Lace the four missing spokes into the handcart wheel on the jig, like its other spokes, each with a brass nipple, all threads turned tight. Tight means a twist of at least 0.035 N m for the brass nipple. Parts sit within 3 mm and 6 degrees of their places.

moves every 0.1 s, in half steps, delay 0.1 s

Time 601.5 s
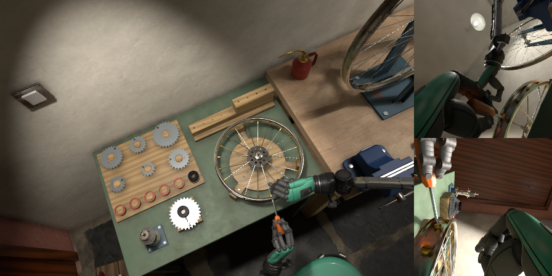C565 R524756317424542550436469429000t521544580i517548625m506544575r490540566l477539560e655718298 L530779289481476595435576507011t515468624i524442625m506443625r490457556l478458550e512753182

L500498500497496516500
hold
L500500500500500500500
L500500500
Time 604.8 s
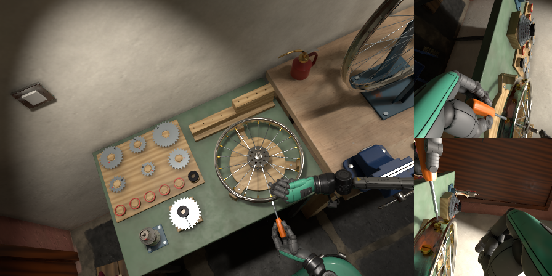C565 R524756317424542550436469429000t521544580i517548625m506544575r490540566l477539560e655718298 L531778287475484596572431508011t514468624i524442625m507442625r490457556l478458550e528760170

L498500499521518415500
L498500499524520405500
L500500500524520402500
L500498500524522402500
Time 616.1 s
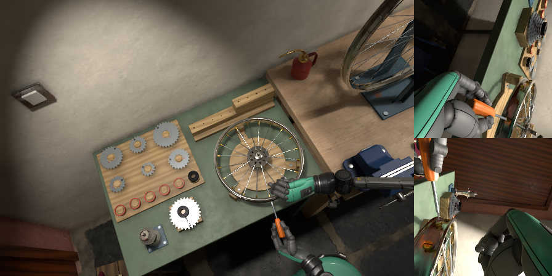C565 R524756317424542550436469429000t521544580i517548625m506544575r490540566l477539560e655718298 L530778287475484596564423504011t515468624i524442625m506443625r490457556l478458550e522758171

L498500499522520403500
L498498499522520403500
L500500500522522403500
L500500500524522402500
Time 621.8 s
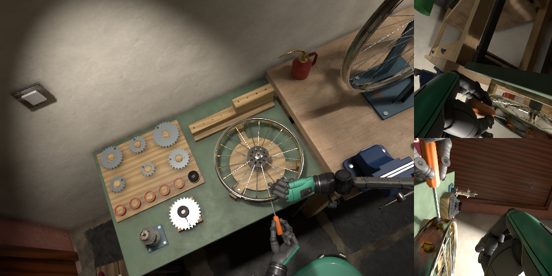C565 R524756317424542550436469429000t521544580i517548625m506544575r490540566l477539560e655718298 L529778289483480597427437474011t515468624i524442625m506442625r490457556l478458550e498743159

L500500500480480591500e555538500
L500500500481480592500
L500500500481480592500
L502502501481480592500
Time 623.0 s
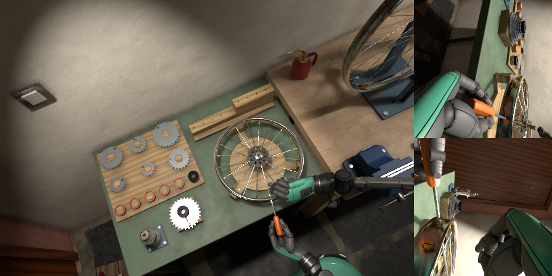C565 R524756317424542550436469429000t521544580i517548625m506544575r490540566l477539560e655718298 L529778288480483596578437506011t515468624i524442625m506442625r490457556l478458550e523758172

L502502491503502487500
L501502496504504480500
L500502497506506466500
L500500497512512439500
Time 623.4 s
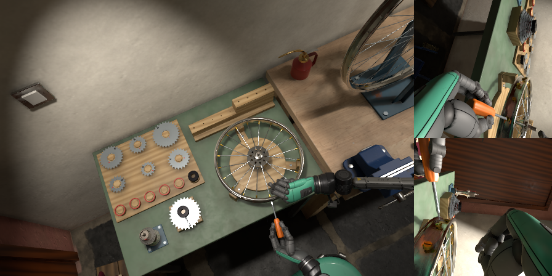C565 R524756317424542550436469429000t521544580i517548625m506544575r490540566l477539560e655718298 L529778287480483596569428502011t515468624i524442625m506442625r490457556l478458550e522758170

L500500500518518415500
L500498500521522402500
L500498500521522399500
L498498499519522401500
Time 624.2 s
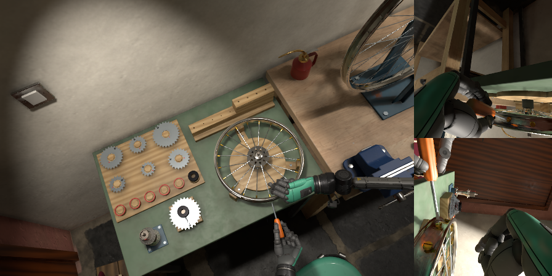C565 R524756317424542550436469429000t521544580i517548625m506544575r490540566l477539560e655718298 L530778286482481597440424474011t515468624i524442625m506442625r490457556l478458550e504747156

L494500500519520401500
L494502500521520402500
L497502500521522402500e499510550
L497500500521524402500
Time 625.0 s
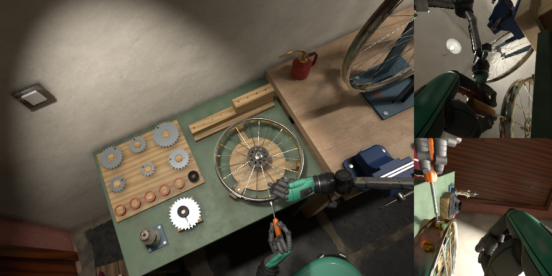C565 R524756317424542550436469429000t521544580i517548625m506544575r490540566l477539560e655718298 L528779287484478596420560501011t515468624i524442625m506442625r490457556l478458550e504749174

L502498501507506467500
L502498501503502487500
hold
hold
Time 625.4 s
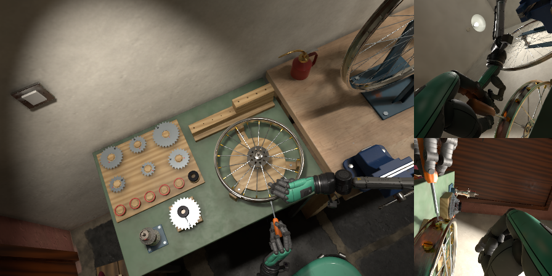C565 R524756317424542550436469429000t521544580i517548625m506544575r490540566l477539560e655718298 L528779287484477596437577508011t515468624i524442625m506442625r490457556l478458550e511753180

L502500504501498498500
L503498508
hold
hold
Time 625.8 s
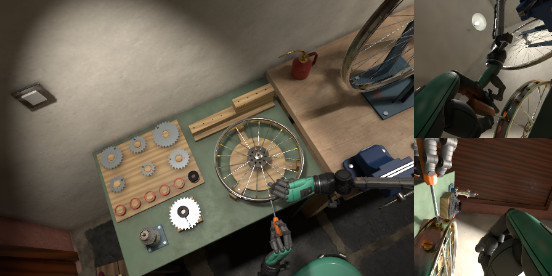C565 R524756317424542550436469429000t521544580i517548625m506544575r490540566l477539560e655718298 L529779288483476596437578508011t515468624i524442625m506442625r490457556l478458550e512753181

hold
L498500499501500498500
hold
hold
hold
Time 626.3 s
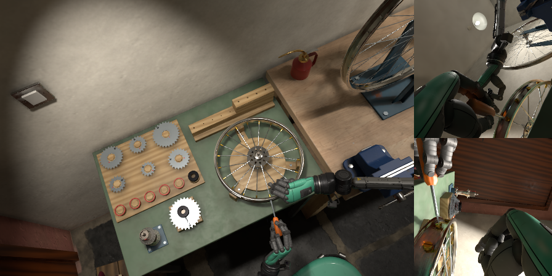C565 R524756317424542550436469429000t521544580i517548625m506544575r490540566l477539560e655718298 L528779288482476595438578508011t515468624i524442625m506442625r490457556l478458550e512754181

hold
L500498503
hold
hold
L500500500499500502500
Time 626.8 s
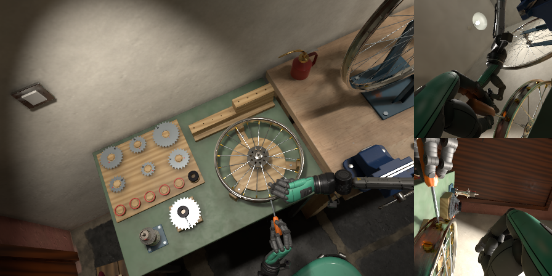C565 R524756317424542550436469429000t521544580i517548625m506544575r490540566l477539560e655718298 L528778288482476595438578508011t515468624i524442625m506442625r490457556l478458550e512754181

hold
L499500502500500503500
hold
L500498503498498506500
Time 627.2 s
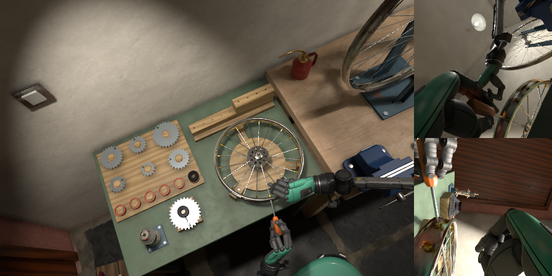C565 R524756317424542550436469429000t521544580i517548625m506544575r490540566l477539560e655718298 L528779288483476596437577508011t515468624i524442625m506442625r490457556l478458550e512753181

L500498503498496511500e485492495
L500498500497496519500
L499500502496496523500
L500500500497498516500
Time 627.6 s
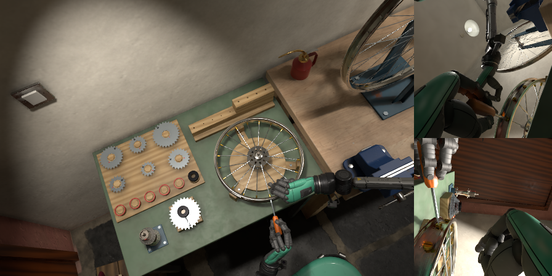C565 R524756317424542550436469429000t521544580i517548625m506544575r490540566l477539560e655719298 L528778289483476596429570505011t515468624i524442625m506442625r490457556l478458550e509752181

hold
L500498500500500500500
hold
hold
L500498500496494520500
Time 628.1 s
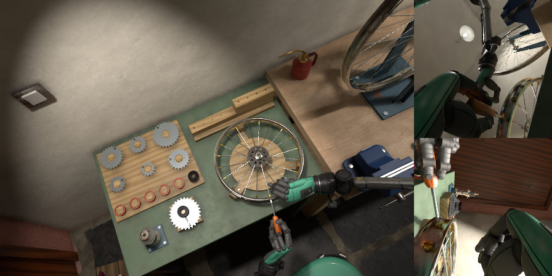C565 R524756317424542550436469429000t521544580i517548625m506544575r490540566l477539560e655718298 L528778289483476596426567504011t515468624i524442625m506442625r490457556l478458550e508751179

L502498501491488545500
L502496501485482569500
L503496503481476587500
L503496500478476597500
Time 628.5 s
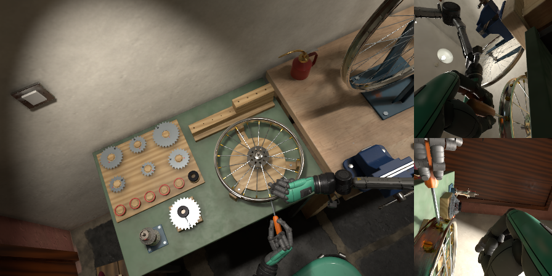C565 R524756317424542550436469429000t521544580i517548625m506544575r490540566l477539560e655718298 L529778289482477596406533490011t516468624i524442625m506443625r490457556l478458550e502748173

L503498500478480600500
L500498500478482600500
L500498500478480600500
L501500498478480600500t501480493
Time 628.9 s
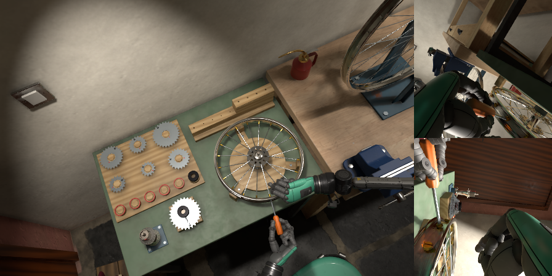C565 R524756317424542550436469429000t521544580i517548625m506544575r490540566l477539560e655719298 L529778289483479596412459475011t516468624i524442625m506442625r490457556l478458550e497743162

L501500498478480600500
L500500500478480600500e551536499
L500500500479478598500
L500500500479478598500
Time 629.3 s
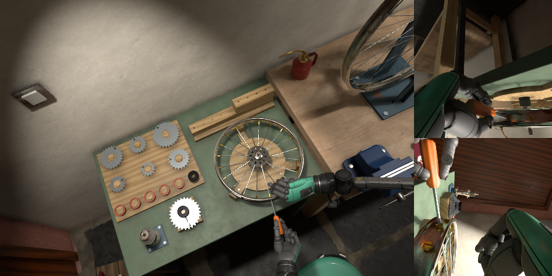C565 R524756317424542550436469429000t521544580i517548625m506544575r490540566l477539560e655718298 L529778289484481597469408477011t515468624i524442625m506442625r490457556l478458550e505748159

L500500500479478598500
L502500501478478600500
L504502501479478595500
L504500501483482578500
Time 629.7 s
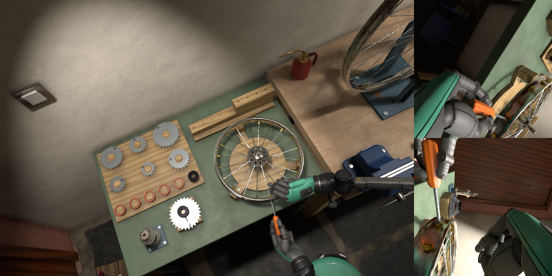C565 R524756317424542550436469429000t521544580i517548625m506544575r490540566l477539560e655718298 L528777289481484597543410493011t515468624i524442625m506442625r490457556l478458550e516755165

L504500501489488556500
L504502501495494530500
hold
L502500501500498500500
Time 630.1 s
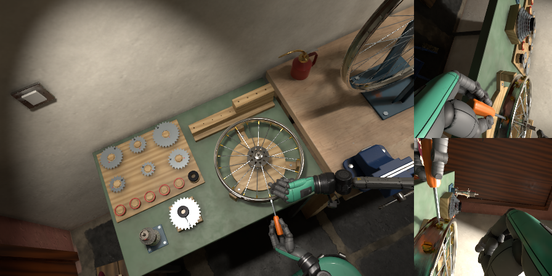C565 R524756317424542550436469429000t521544580i517548625m506544575r490540566l477539560e655718298 L529777289480484597572431503011t515468624i524442625m506442625r490457556l478458550e521758172

hold
hold
hold
L500500500
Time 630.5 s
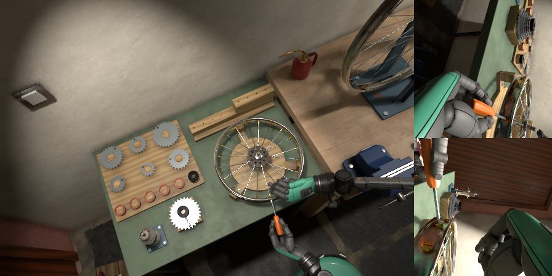C565 R524756317424542550436469429000t521544580i517548625m506544575r490540566l477539560e655718298 L529777289479484596572430504011t515468624i524442625m506442625r490457556l478458550e522758172

hold
L500502500t503480493m500507497
hold
hold
hold
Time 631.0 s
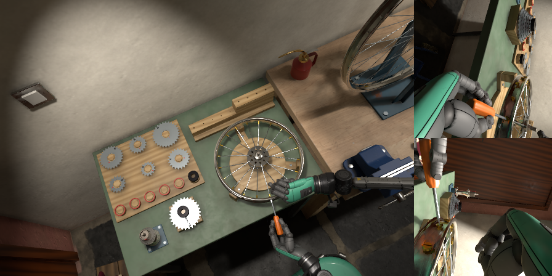C565 R524756317424542550436469429000t521544580i517548625m506544575r490540566l477539560e655718298 L529778289479484596572430504011t515468624i524442625m507442625r490457556l478458550e522758172

L499500502495496525500
L499500502490490549500
L502498501487488558500
L502498501488488553500
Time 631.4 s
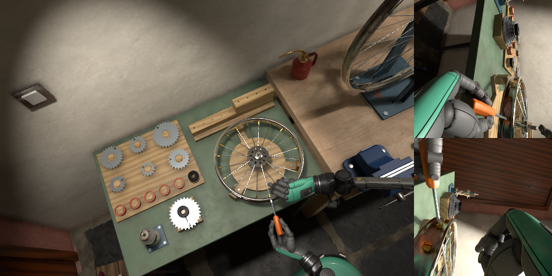C565 R524756317424542550436469429000t521544580i517548625m506544575r490540566l477539560e655718298 L529778289479484596585449510011t516468624i524442625m507443625r490457556l478458550e523759175

L500498500493494533500
L499498502498498511500t500480493m500505498
hold
hold
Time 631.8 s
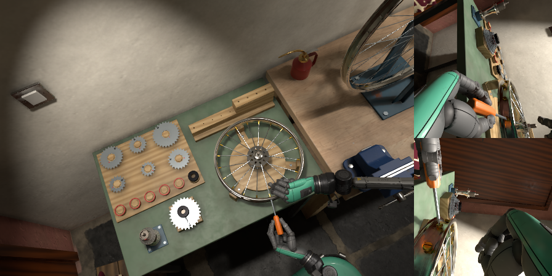C565 R524756317424542550436469429000t521544580i517548625m506544575r490540566l477539560e655718298 L529778289478484596593468516011t518468624i524441625m507444625r490457556l478458550e525759179

hold
Lt498479493
L500500500
L500500500497498513500
L500500500492494530500
L502500501494494529500
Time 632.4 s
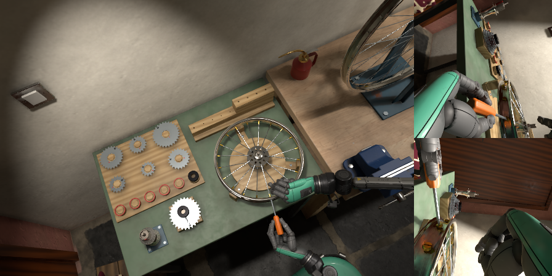C565 R524756317424542550436469429000t521544580i517548625m506544575r490540566l477539560e655718298 L529778289478484596594471517011t517468624i524441625m507443625r490457556l478458550e525759179

L499500502498496514500
Lt497480493
L500498500
hold
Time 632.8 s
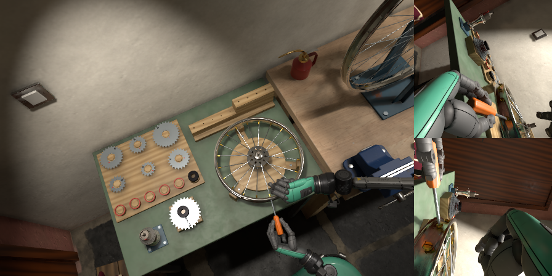C565 R524756317424542550436469429000t521544580i517548625m506544575r490540566l477539560e655718298 L529778289477483596597484520011t518468624i524441625m507443625r490457556l478458550e526759181

hold
L500500500499500504500
L500500500496496520500t496480493m500504498
L499500502493492533500
L499498502495494525500
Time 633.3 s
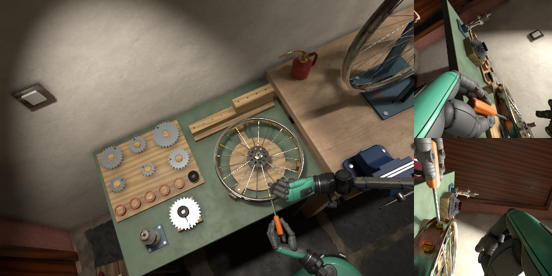C565 R524756317424542550436469429000t521544580i517548625m506544575r490540566l477539560e655718298 L529778289477483596597490521011t518468624i524441625m507443625r490457556l478458550e526759182

L500498500498498511500t494480493
hold
hold
L500500500505506475500
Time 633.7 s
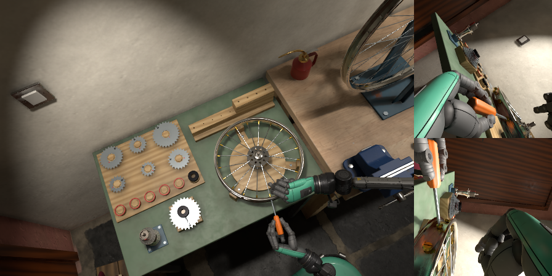C565 R524756317424542550436469429000t521544580i517548625m506544575r490540566l477539560e655718298 L529778289477483596597502524011t518468624i524440625m507444624r490457556l478458550e527759184

L500500500510510451500
L500498500513512442500
L500498500512512439500
L500498500512512439500
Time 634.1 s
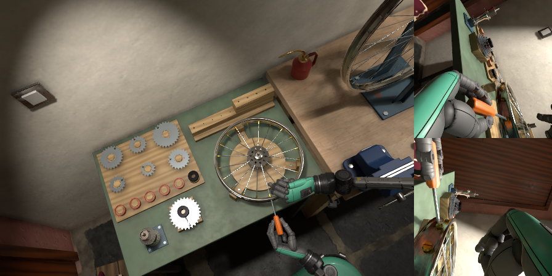C565 R524756317424542550436469429000t521544580i517548625m506544575r490540566l477539560e655718298 L529778289478483596595472517011t514468624i524441625m507442625r490457556l478458550e526759179

L500498500513512445500
L500498500507508467500t503481493i497512496m499507497
hold
L500500500t507481494i498510496m499508497
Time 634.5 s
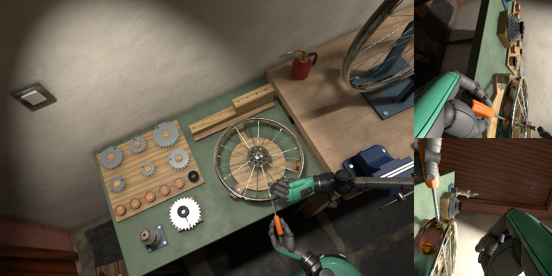C565 R524756317424542550436469429000t521544580i517548625m506544575r490540566l477539560e655718298 L529778289479484596578438507010t508467623i524443625m507441625r490457556l478458550e523759174

hold
L500500500500500500500t508481493i498511495
hold
L500500500501502496500t508481493
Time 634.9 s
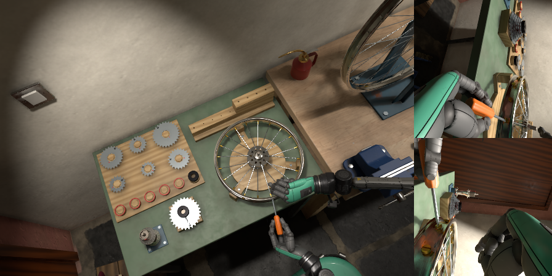C565 R524756317424542550436469429000t521544580i517548625m506544575r490540566l477539560e655718298 L529778289479484596578438507010t510467624i524443625m506441625r490457556l478458550e523759173

L500500500506506471500
L498498499510510448500
L500496500508508460500
L500498500
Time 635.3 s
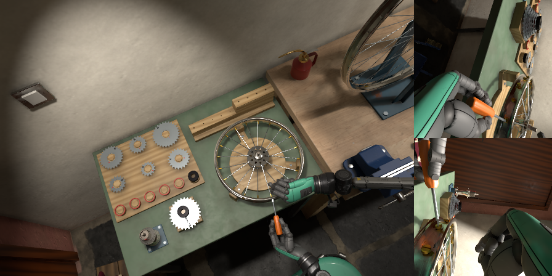C565 R524756317424542550436469429000t521544580i517548625m506544575r490540566l477539560e655718298 L529778289479484597568427502011t512467623i524441625m506442625r490457556l478458550e521758170

Lt506481494i497514495
hold
hold
hold
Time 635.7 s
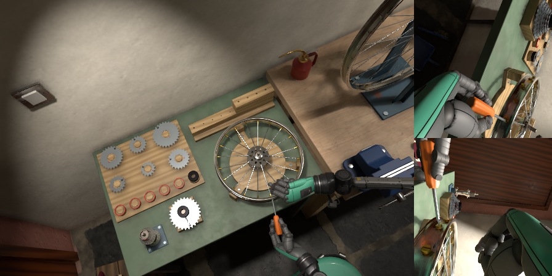C565 R524756317424542550436469429000t521544580i517548625m506544575r490540566l477539560e655718298 L529778289480484597558419499011t514467624i524441625m506442625r490457556l478458550e521758170

L498500499497496519500
L500500500493494536500
L502500501490492542500
L500498500492490540500
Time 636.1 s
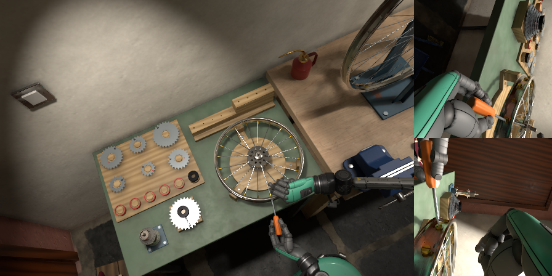C565 R524756317424542550436469429000t521544580i517548625m506544575r490540566l477539560e655718298 L529778289480484597566425501011t515468624i524441626m506443625r490457556l478458550e522758171

L500498500495494525500
L500500500498498509500
hold
hold
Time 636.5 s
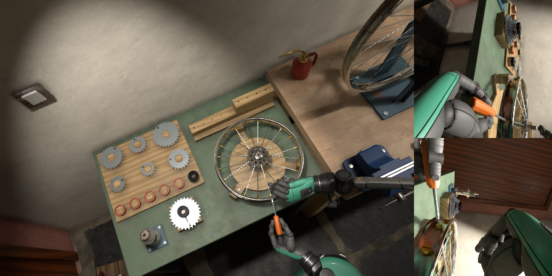C565 R524756317424542550436469429000t521544580i517548625m506544575r490540566l477539560e655718298 L529778289479484596581442508011t515468624i524441626m506443625r490457556l478458550e523759174

hold
R505500504488508492500 L501500496502502491500
R509502508477518483500 L502500491503502487500
R511502512474520481500 L502502489502502489500
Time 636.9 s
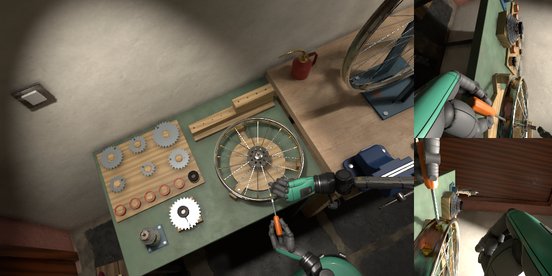C565 R525756318426545550434468432000t521544580i517548625m506544575r490540566l477539560e655717298 L529778289479484596580440507011t515468624i524441626m506443625r490457556l478458550e523759174

R511504512472520481500 L502502489
R511504512472520481500 L503500487501502493500
R511504512473520482500 L506500484504504483500
R511504512473520482500 L512500489511504457500
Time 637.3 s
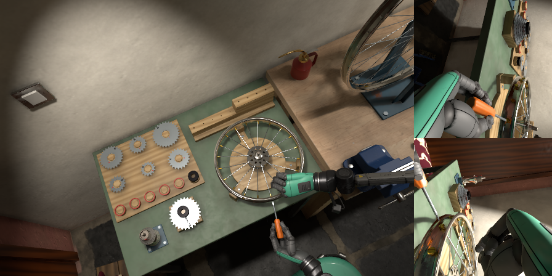C565 R528758321444567548419467452000t521544580i517548625m506544575r490540566l477539560e654706302 L530778286479484597575434505011t515468624i524441626m506443625r490457556l478458550e522758171

R511504512473520479500 L520498496516506432500
R512502513473520479500 L514496499518510421500
R511504512474520481500 L504498501519514419500
R510506513473518482500 L500500500522518419500
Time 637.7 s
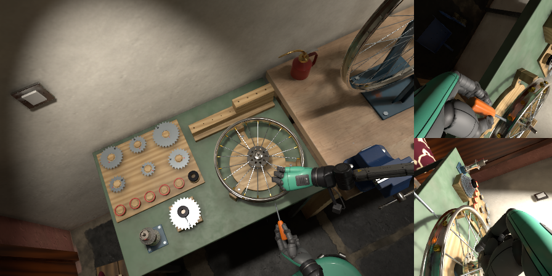C565 R532760323462583540408471472000t521544580i517548625m506544575r490540566l477539560e649693305 L533778285477484596533406492011t515468624i524441626m506443625r490457556l478458550e521757164

R508510512476518482500 L498500499522518419500
R508520509486512488500 L497498500521518420500
R505534504494506495500 L497500500521518420500
R503542503 L500500500521518420500
